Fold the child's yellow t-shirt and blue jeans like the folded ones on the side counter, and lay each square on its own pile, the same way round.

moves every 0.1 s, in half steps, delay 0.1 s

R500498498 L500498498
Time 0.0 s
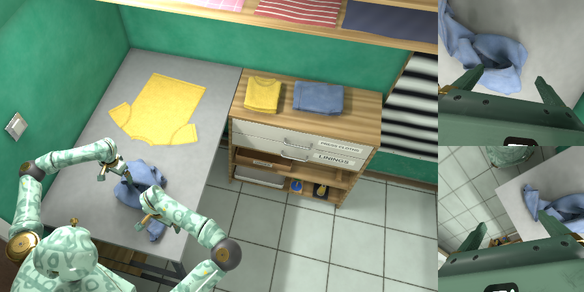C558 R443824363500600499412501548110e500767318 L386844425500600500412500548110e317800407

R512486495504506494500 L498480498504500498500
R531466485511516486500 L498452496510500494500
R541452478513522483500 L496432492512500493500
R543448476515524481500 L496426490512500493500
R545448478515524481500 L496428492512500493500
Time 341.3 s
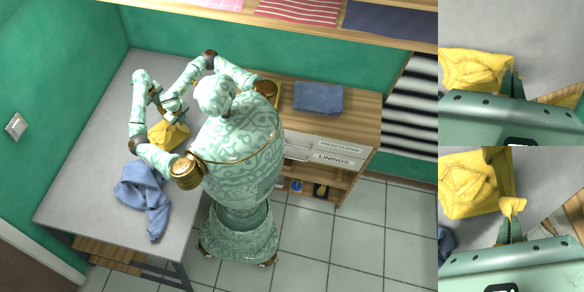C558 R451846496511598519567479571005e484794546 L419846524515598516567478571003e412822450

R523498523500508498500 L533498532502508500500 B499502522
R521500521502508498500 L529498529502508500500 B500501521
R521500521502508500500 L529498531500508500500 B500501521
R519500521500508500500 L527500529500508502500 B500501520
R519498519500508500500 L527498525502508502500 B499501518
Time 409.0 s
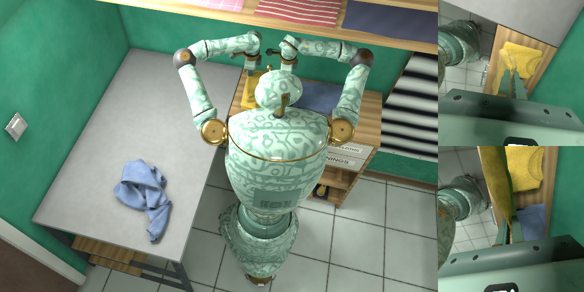C558 R570813533503599513517487598007e639764509 L531812540502599513517487598006e462759509

hold
hold
hold
hold
hold
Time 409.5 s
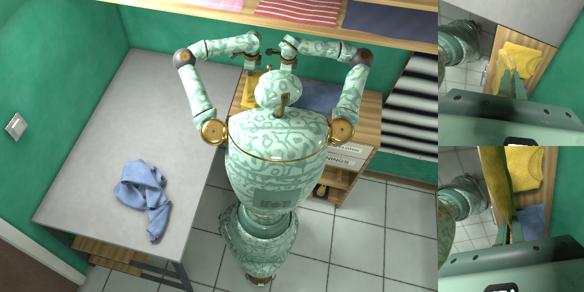C558 R570813533503599513517487598007e639764509 L531812540502599513517487598006e462759509

hold
hold
hold
hold
hold
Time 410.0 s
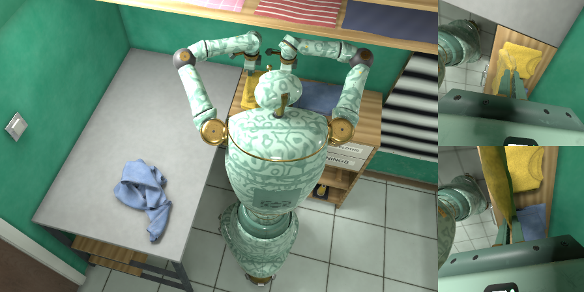C558 R570813533503599513517487598007e639764509 L531812540502599513517487598006e462759509

R503502528504502498500 L503502528504502498500
R503506556510502498500 L505508558510502498500
R505510566510502498500 L507510570512502499500
R507510568512504499500 L507508570512504497500
R505506566512504499500 L507508570512504497500
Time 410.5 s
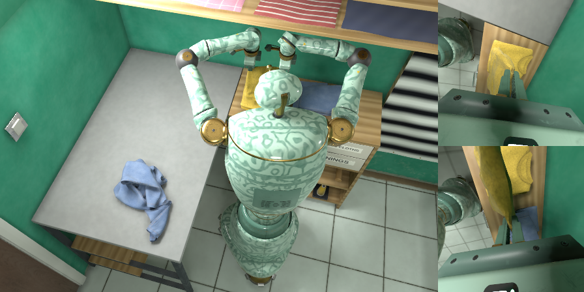C558 R572815546504598520519480596007e637765511 L532814554504598520518480596006e465764513

R503506566512502499500 L507508570512504497500
R505508566512502499500 L507508572512504497500
R507508566512504499500 L507508570512502499500
R505508566512504497500 L507508568512502499500
R505508564512502497500 L507508570514504497500
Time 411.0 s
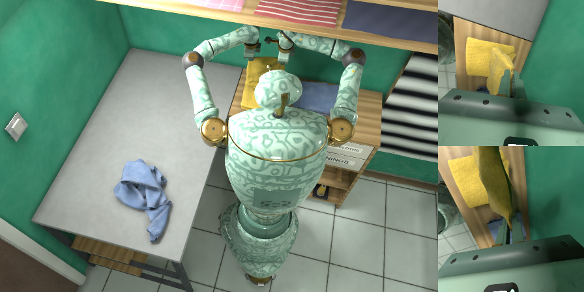C558 R573818565507595529521470593007e632767513 L534817573506596529520470593006e471771518

R505508566512502499500 L507508572514504497500
R505506562512502499500 L507506566512502497500
R502502538 L504502540508502498500
L501498512
hold
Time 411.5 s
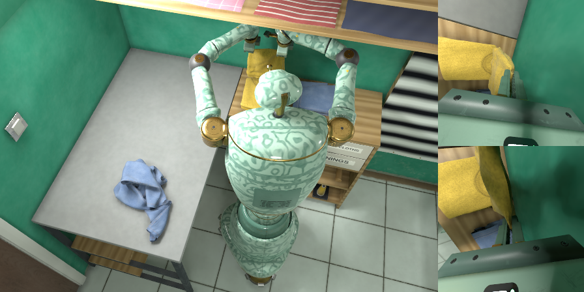C558 R574819577509593536521463591007e628769515 L535819587509593536522463590006e476776520

L500498498
L500500500502500500500
hold
R500498498502500500500
hold
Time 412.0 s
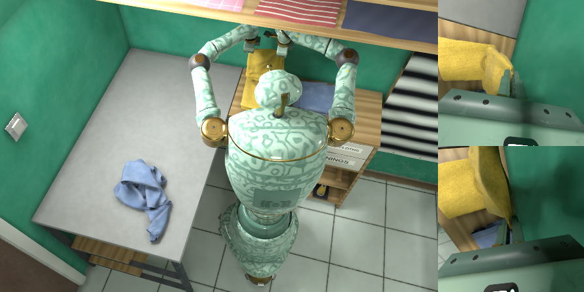C558 R574819577509593536521463590007e628769515 L535819586509593536522463590006e475777520

hold
hold
hold
hold
hold
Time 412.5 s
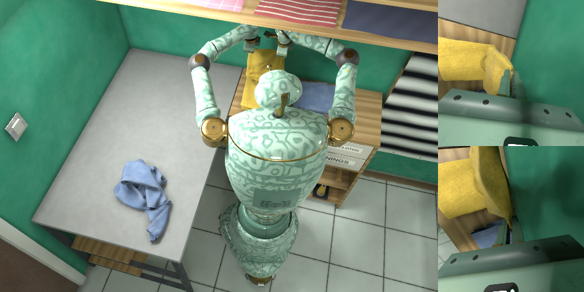C558 R574819577509593537521462590007e628769515 L535819586509593536522463590006e475776520

hold
hold
hold
hold
hold
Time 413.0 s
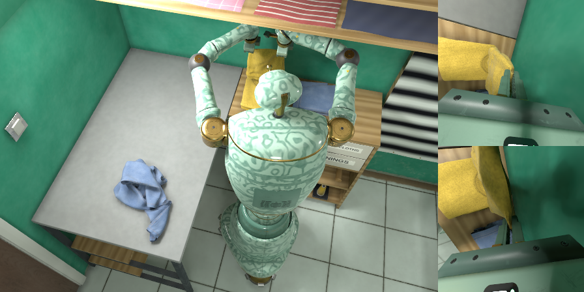C558 R574819577509593537521462590007e628769515 L535819586509593536522463590006e475776520

hold
hold
hold
hold
hold
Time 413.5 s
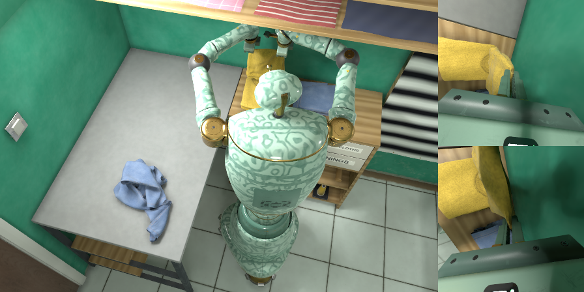C558 R574819577509593537521462590007e628769515 L535819586509593536522463590006e475776520

hold
hold
hold
hold
hold
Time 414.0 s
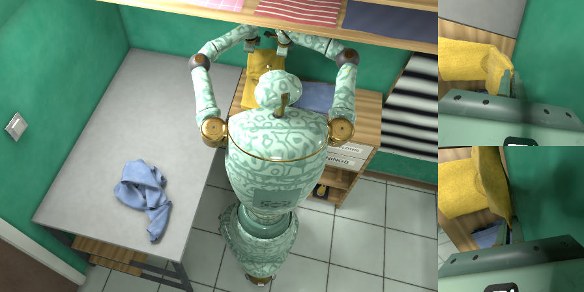C558 R574819577509593537521462590007e628769515 L535819586509593536522463590006e475776520

hold
hold
hold
hold
hold
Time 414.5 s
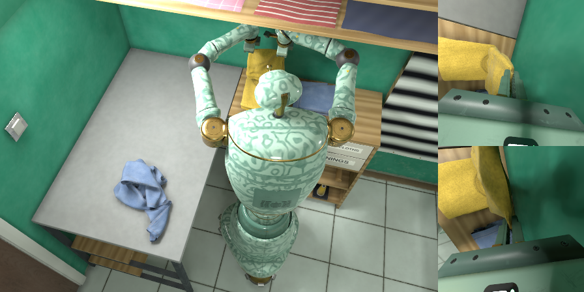C558 R574819577509593537521462590007e628769515 L535819586509593536522463590006e475776520

hold
hold
hold
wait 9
R502502508506502500500 L502500508506500498500
R503502516512502499500 L503500516512500497500
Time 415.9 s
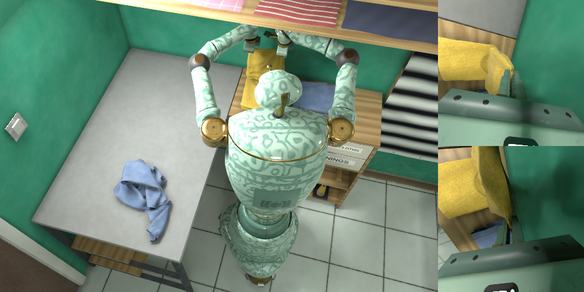C558 R574819577509592537521462590007e628770515 L535819587509593537522462590006e475777520

R503504520514500497500 L505502518514500497500
R503504518514500497500 L505502518514500497500
R503502518516500497500 L503504520516500497500
R503502516516500497500 L503506518514500497500
R500512506512500499500 L500512506510500496500
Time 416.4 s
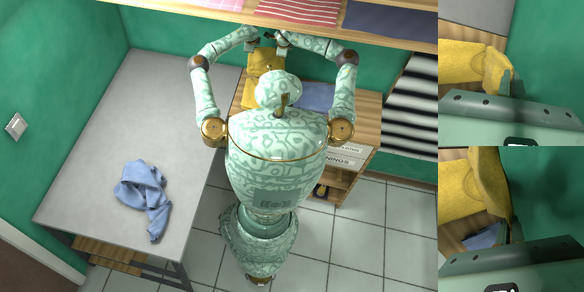C558 R575821583511587549520450584007e629771515 L536820592511587549520450584006e474780521

R498520494 L498518494508500498500e484502497
R499524488504500498500 L497524488506500498500
R497522486506500498500 L497522484504500498500
R493518478508500498500 L493520476506500498500
R492516466508500498500 L492516466508500498500
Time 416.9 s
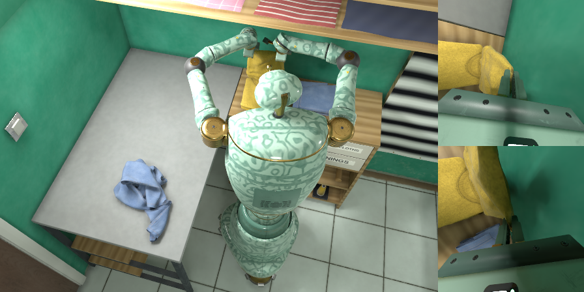C558 R574826581512583554520445581007e630773516 L535826590513583554519445581006e468782519

R492514460508500498500 L490512459508500498500
R492512462508500498500 L490512459508500498500
R492514464508500498500 L492516464508500498500
R492518466508502498500 L494518466506500498500
R493518468506502498500 L491518468506500498500
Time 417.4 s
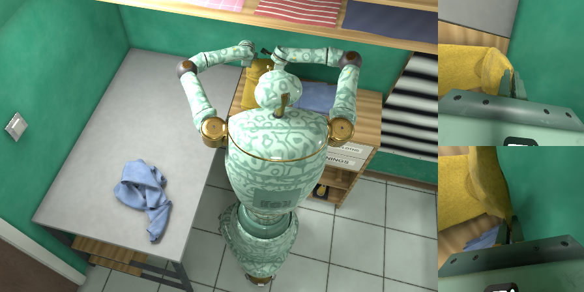C558 R572831571514579560519438576007e632773515 L533830580514579560518438576006e459783517

R491518468504500498500 L491518468506500498500
R491518468506500498500 L491518468506500498500
R491520468506500498500 L491518468506500498500
R493522468506500498500e486492501 L493522468506500498500
R493526470506500498500e480488501 L493526470506500498500
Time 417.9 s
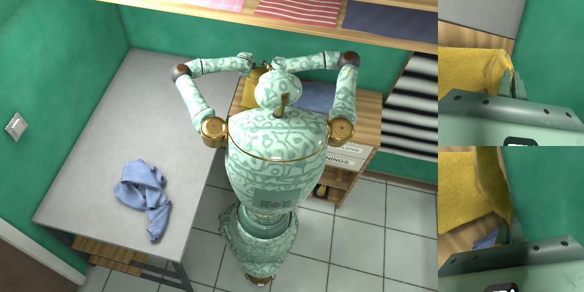C558 R570836562515575564518434573007e629773516 L531835572516575565517433573006e454787514

R493526472506500498500e478488501 L493526472506500498500
R493526472506500498500e472492503 L493526472506500498500
R493526470506500498500e474494503 L493526470506500500500
R493530470506500498500e472498505 L493530472504500500500
R493534470e466498504 L493532472506500498500
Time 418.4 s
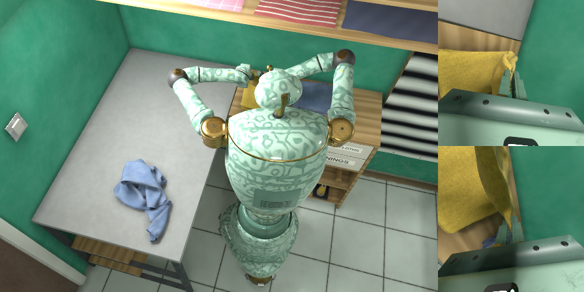C558 R568844555516571569517429569007e622771517 L529843564516571569516429569006e450792513

R491544468504500498500e462508506 L491544468504500498500e488532495
R491540472506500498500 L491542472504500498500
R493540470 L493540470504500498500
R497528480 L497528480
L498508496502500500500
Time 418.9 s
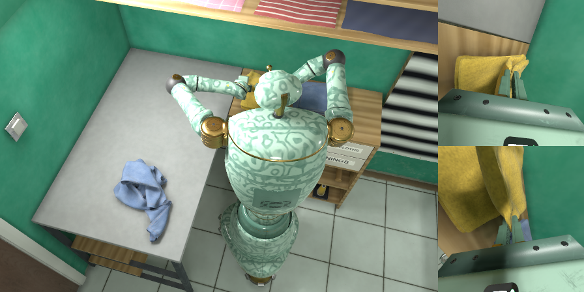C558 R566855547517568571516427566007e614774518 L527854556517568571515427566006e448800511

hold
hold
R500498498502500500500
hold
L502498498
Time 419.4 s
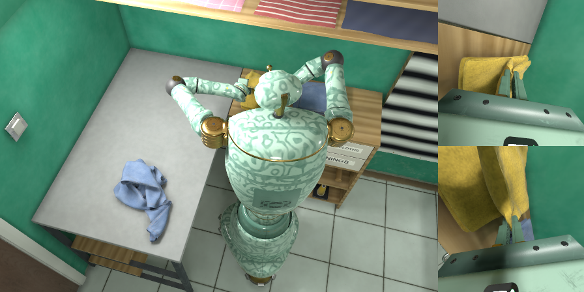C558 R566855547516568572516427566007e614775519 L527854556517568572515426566006e448800511

hold
hold
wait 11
R498500498 L498500498
R497508488502500498500e478494499 L497506488502500500500
R493516476504500498500e456488496 L495514476504500500500
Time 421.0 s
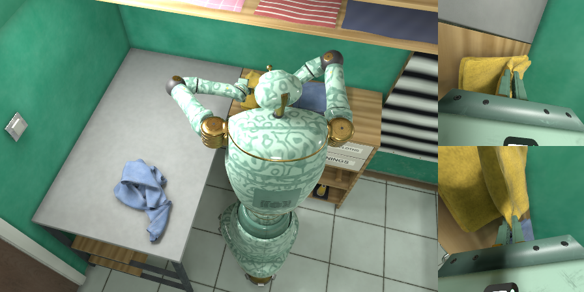C558 R566856546517568572516426566007e612774518 L527855555517567572515426566006e448800511

R493518472506500498500 L493518470504500500500
R493516472506500498500 L493518470504500500500
R495520476e462504498 L495520474504500500500
R495520478e462498496 L495518480
R495518480502500498500e464506496 L495518482502500498500
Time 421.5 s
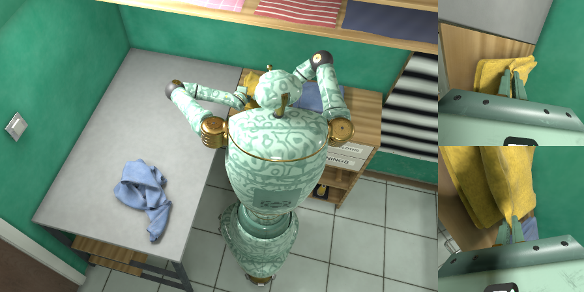C558 R564861539517565574515424563007e601774518 L525860548517565574515424563006e446806510

R495516482e474508499 L497516482
R497510488 L499510488502500500500
L498504494
hold
hold
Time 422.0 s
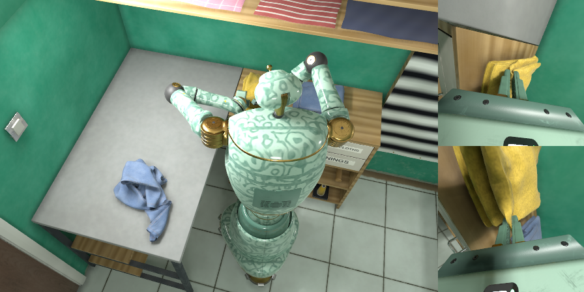C558 R563864537518564575515423562007e597775518 L525863546517564575515423562006e446808509

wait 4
R500500496 L500500498
R498502490 L498502492498500500500
R497504482498500502500 L495504482496500500500
R495504478496502502500 L493506478496500500500
R495504478496502502500 L495506478496502500500
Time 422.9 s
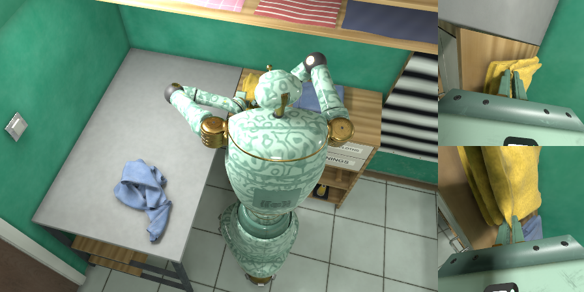C558 R563864534518565574515424563007e596776518 L524864543517566573515425564006e445809508

R495506478496500502500 L495504480496500502500
R497504480496500502500 L495504480496500502500
R497504482496500500500 L497504480496500502500
R497504484496500500500 L497504484496500502500
R497502488 L496502490
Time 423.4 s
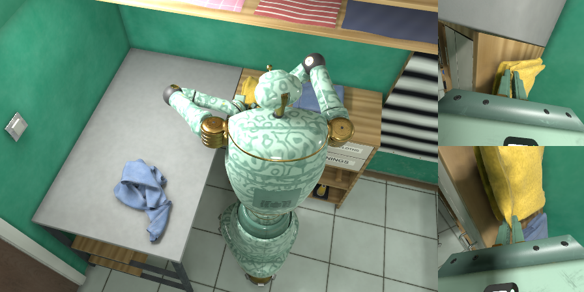C558 R562866529517568571516427566007e595777518 L523865538517569571516427567006e444810507

hold
L500498498
hold
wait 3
R504496510502500500500 L504496508504500498500e502494504
R505492520506498498500 L505492518506500496500
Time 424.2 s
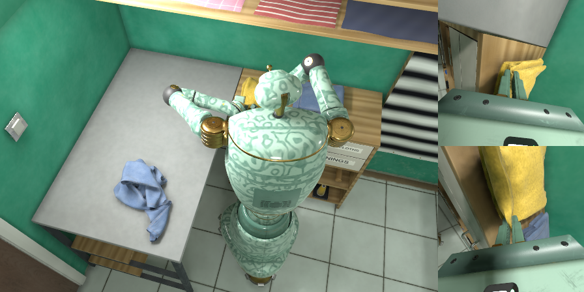C558 R561866528517569571516427567007e595777518 L522865538517569570516428567006e444809507

R507490522508498498500 L507490522508500498500
R505490522508500498500 L507492520508500498500
R505496520 L505496518506500498500
R505502518 L505500518
R505504516 L505504518
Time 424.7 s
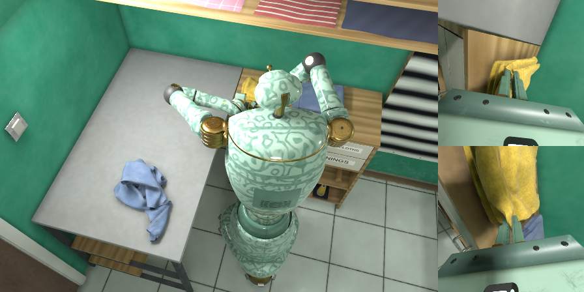C558 R563865534517565574515424563007e597776518 L524864543518564574515424563006e445809508

R505504516 L505504516
R504506510 L504506510
R502510504 L502510504
R500512502 L500512502
R500510502 L498510502
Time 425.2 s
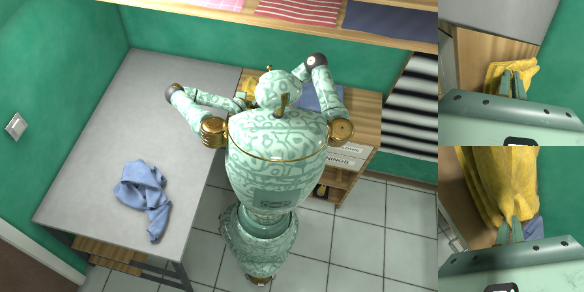C558 R564867537517565574515424563007e598778518 L525866546518564574515423563006e446810508

R500508502 L498510502
hold
hold
hold
hold
R500500502500500498505 L498506502498500502505
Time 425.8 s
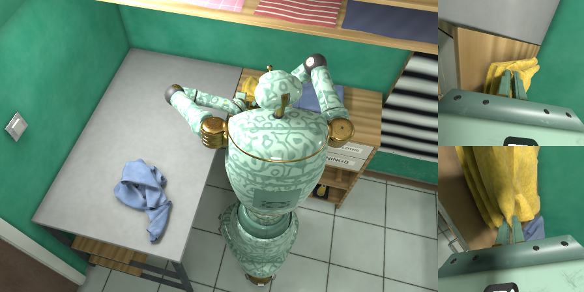C558 R564867537517564575515423562007e597778518 L525866546519564575515423562006e446810508

R500498502498500498516 L498504502498500502516
R498496500 L498504502
R498496498 L496504498496498502503
R495494486 L495504486
R493496474 L493504474
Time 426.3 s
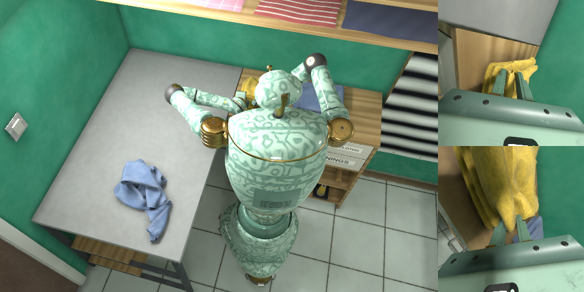C558 R563866536518565574515424563023e597777518 L525865546518564575515423562022e445810508

R491496468 L490504463
R491496468 L490502463e492502494
R492488466492500504500 L490496461490500504500e494484500
R492480466482500505500 L490488461480500507500e496472504
R497474480476500505500 L495474478476500507500
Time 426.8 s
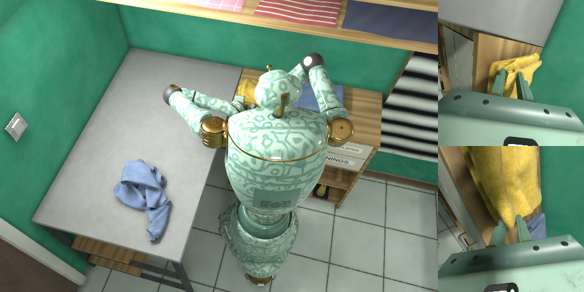C558 R561862526516571568516430570023e596775517 L522863536516572568517430570023e444808507

R502470500474500505500 L500468500474500507497
R503466512474500507500 L502466510474500507500
R503464512474500507500 L504464510474500507500
R504462510476500507500 L504462508474500507500
R504462508476500507497 L504462508474500507500
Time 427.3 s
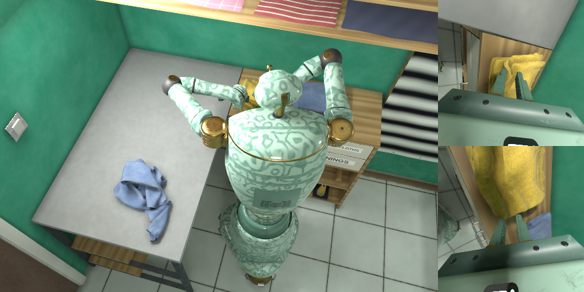C558 R561854529512585551520448583023e615771517 L522854538512585551520448583020e445794510

R504464510474500505500 L502464508474500507500
R503464512474500505494 L504464510474500507493
R503464520478500507500 L505464520476500507500
R507464530480500505495 L509466530478500505495
R510466537480500505500 L508466536480500505500
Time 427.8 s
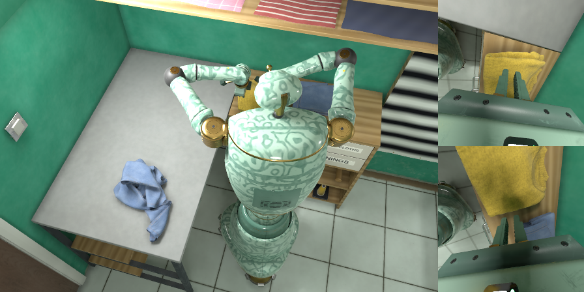C558 R563844534507595530522469593007e627769515 L524844543507595529522470593006e450784512

R510466539480500505493 L508464536480500505494
R508466536480500505500 L510466537480500505500
R509468532480500505500 L508468534482500505500
R505480518 L505480520490500504500
R502492506
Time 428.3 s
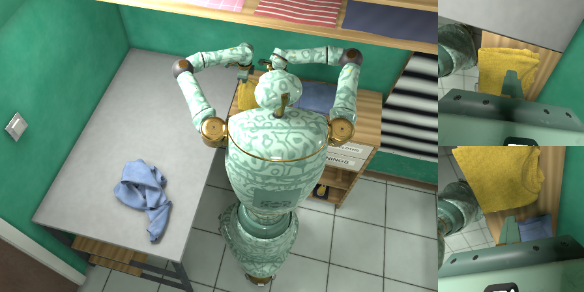C558 R565836543503599513523487596000e631769514 L526836552502599513523487596000e459778515

R500498498500500500500
hold
hold
hold
hold
B496499503
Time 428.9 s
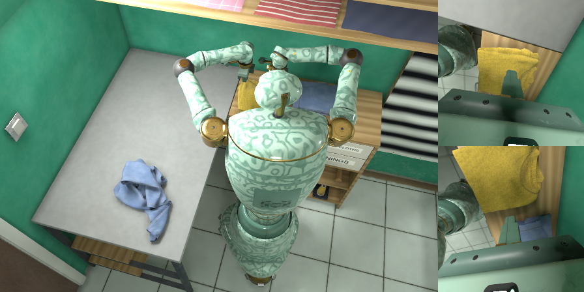C558 R565836543503599513523487596000e631769514 L526836552502599513523487596000e459778515

B484498511
B469495520
B462494525
B464493524
B477496515
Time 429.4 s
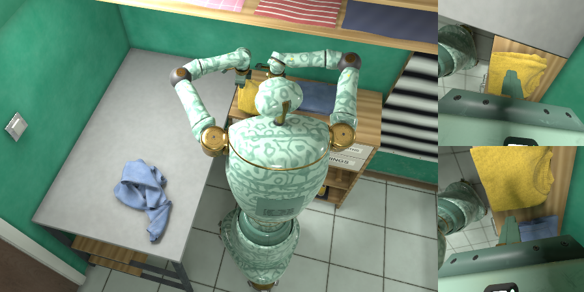C558 R559836529502599513517486598000e627768504 L520836536502599514517486598000e455778494

L502504506498500500500
hold
hold
hold
hold
